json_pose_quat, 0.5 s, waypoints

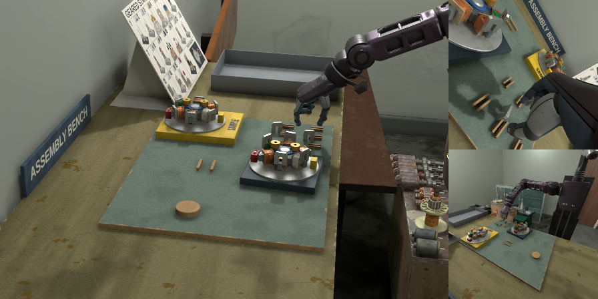R 389 -463 57, 5 -17 -98, 96 29 0, 23, tips 12 15 105, 13 64 105, 5 37 62, -8 33 55, -18 32 50. Base. Camera 245 1136 734, 19 -88 -43, -97 -22 3
{"arm": {"position": [0.389, -0.463, 0.057], "rotation": [0.071, 0.595, 0.798, -0.054], "gripper": 0.023, "thumb": [0.012, 0.015, 0.105], "index": [0.013, 0.064, 0.105], "middle": [0.005, 0.037, 0.062], "ring": [-0.008, 0.033, 0.055], "little": [-0.018, 0.032, 0.050]}, "base": [0.000, 0.000, 0.000]}

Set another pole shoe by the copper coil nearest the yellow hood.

{"arm": {"position": [0.387, -0.456, 0.041], "rotation": [0.071, 0.602, 0.793, -0.054], "gripper": 0.022, "thumb": [0.012, 0.017, 0.105], "index": [0.013, 0.061, 0.105], "little": [-0.018, 0.033, 0.050]}}
